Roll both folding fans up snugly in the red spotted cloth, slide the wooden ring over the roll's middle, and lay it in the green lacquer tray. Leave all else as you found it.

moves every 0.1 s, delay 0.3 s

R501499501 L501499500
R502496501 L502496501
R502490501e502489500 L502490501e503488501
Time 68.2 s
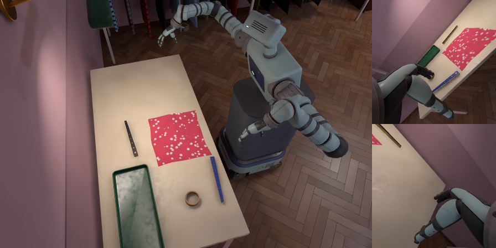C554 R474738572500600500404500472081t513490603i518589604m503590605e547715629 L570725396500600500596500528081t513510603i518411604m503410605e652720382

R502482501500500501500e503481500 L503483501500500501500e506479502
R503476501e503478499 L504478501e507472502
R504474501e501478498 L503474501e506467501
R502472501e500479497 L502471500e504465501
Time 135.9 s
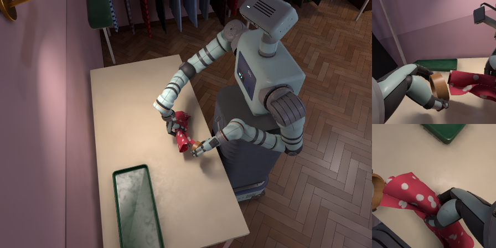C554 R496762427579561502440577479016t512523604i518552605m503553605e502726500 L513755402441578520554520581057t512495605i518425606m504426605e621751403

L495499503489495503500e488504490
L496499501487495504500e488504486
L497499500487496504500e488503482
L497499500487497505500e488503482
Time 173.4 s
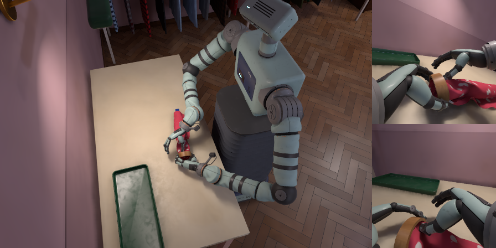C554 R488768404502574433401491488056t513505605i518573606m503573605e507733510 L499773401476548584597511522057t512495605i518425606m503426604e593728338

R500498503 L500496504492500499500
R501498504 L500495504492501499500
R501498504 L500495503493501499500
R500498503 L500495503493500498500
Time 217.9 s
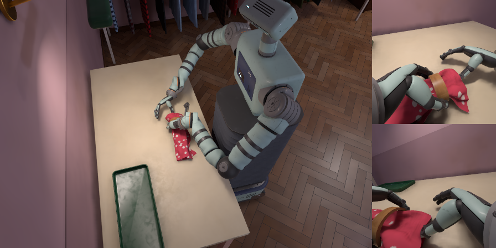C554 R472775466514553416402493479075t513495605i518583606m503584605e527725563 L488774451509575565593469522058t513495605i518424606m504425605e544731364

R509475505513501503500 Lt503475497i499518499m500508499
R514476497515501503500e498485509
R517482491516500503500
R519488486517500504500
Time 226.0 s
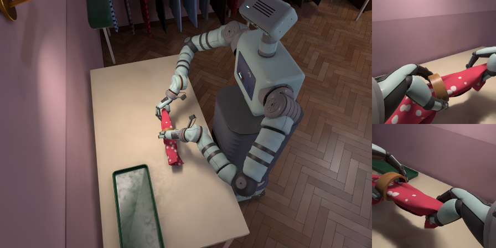C554 R469761445505588453404492474004t513530604i518545605m503549605e507722545 L476756419476579557596511525058t512495604i517424605m504425605e555718342

R471498475 L472498475499499502500t503474497i501516500m500507500
R472498475499500502500 L472498475
R472498475 L473498475
R472498475500500502500e487490466 L472498475499500501500
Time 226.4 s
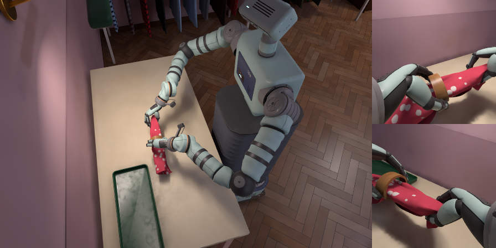C554 R456761434504588453404490473006t513529604i518546606m503549605e500721532 L463756408474578557596514526058t512495604i517424605m504425605e551712340

R472498475e488489464 L472498474499500502500
R471498475499501502500e491489463 L473498475
R471499475 L472498475
R471498475499500502500 L472497476500499501500
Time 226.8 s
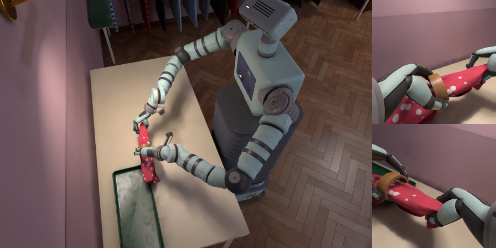C554 R443761422503588452404489473006t513529604i518546606m503549605e495717517 L450756396473578556596515525058t512495604i518424606m504424606e545705340

R475498478 L475497478499499502500
R486498488 L486497486
hold
R501498502 L502497502
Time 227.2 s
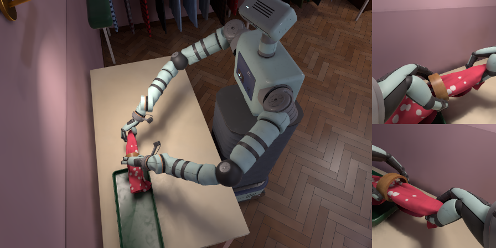C554 R430761411502587451405487473006t513529604i518546606m503549605e493711500 L438756385471577556595517526058t512494604i518424606m504424606e536696345

R501498503500501501500 Lt503475497i499517499
hold
R502499501
hold
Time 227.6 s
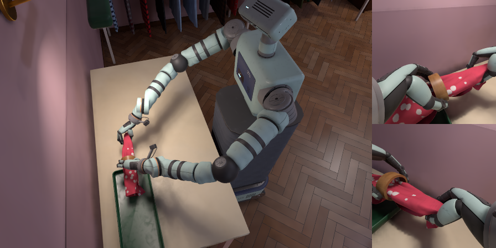C554 R429761410501587451405486474006t513529604i518546606m503549605e493711498 L437756384470578556595518526058t512494604i518424606m504424606e535694345

hold
hold
R502498503 L502497502
R502498503 L502497503
L502498503
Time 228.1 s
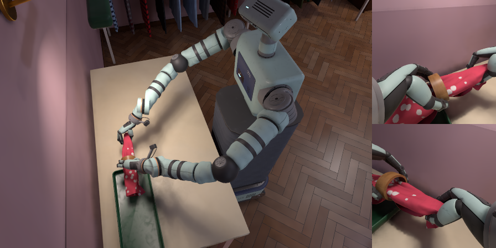C554 R429761410500587451404486474006t513529604i518546606m503549605e493711498 L436756384471578556595517526058t512495604i518424605m504425606e535695345

hold
hold
hold
hold
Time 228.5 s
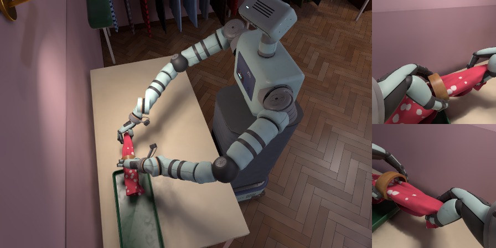C554 R429761411500587451404486474006t513529604i518546606m503549605e493711498 L437756385470578556595518526058t512495604i518424605m504425606e535695345

B500502500
B501504500
B501505500
B501506500
R502498501 B501507500
B501508500
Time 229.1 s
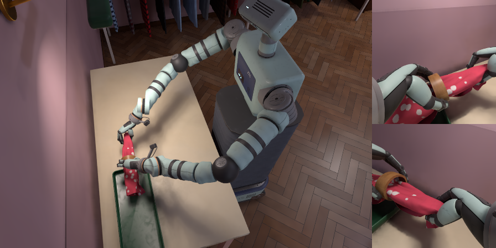C554 R429761410500587451404486474006t513529604i518546606m503549605e493711497 L437756384470578556595518526058t512495604i518424605m504425606e535695344

B501508500
B502509500
B502510500
B502510500
